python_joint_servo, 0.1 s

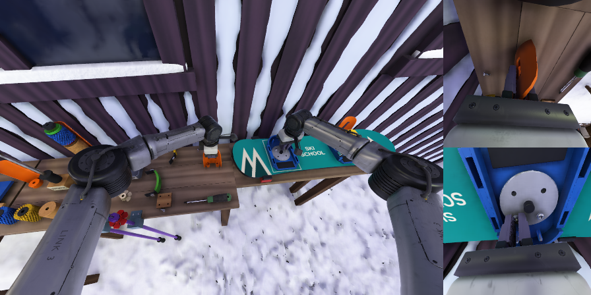R joints 78 43 -93 67 87 -76 20, 627 -360 65, 0 1 -100, -9 100 1, 10. L joints 85 7 -105 65 92 -74 -35, 604 -2 85, 0 0 -100, -100 5 0, 9. Torso joints 306. Base. Head -6 55. Camera 232 -8 665, 57 -6 -82, -11 -99 0
right.servo_j([1.356, 0.749, -1.625, 1.173, 1.511, -1.322, 0.345])
right.gripper.move(0.010)
left.servo_j([1.487, 0.119, -1.826, 1.134, 1.610, -1.296, -0.605])
left.gripper.move(0.009)
torso.move(0.306)
base.move(0.000, 0.000, 0.000)
head.move(-0.107, 0.960)

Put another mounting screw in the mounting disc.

right.servo_j([1.361, 0.750, -1.623, 1.175, 1.515, -1.330, 0.344])
right.gripper.move(0.000)
left.servo_j([1.485, 0.119, -1.827, 1.134, 1.609, -1.293, -0.606])
left.gripper.move(0.026)
